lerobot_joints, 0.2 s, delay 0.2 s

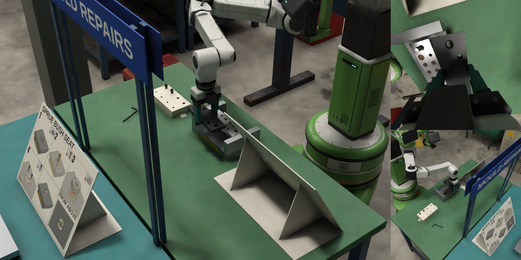R joints 36 102 -95 116 98 -80 -10, 810 114 1002, 0 0 -100, 100 -2 0, 58. Torso joints 404. Base. Camera 1595 1395 2103, -40 -68 -61, -86 52 -3
{"j1.pos": 36.2, "j2.pos": 101.5, "j3.pos": -95.1, "j4.pos": 116.0, "j5.pos": 98.3, "j6.pos": -80.4, "j7.pos": -10.2, "grip.pos": 61, "t1.pos": 404.2, "forward.pos": 0.0, "left.pos": 0.0, "turn_left.pos": 0.0}

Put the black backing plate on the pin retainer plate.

{"j1.pos": 35.9, "j2.pos": 101.0, "j3.pos": -96.6, "j4.pos": 115.9, "j5.pos": 97.2, "j6.pos": -79.3, "j7.pos": -13.7, "grip.pos": 51, "t1.pos": 402.2, "forward.pos": -0.1, "left.pos": 0.0, "turn_left.pos": 0.0}
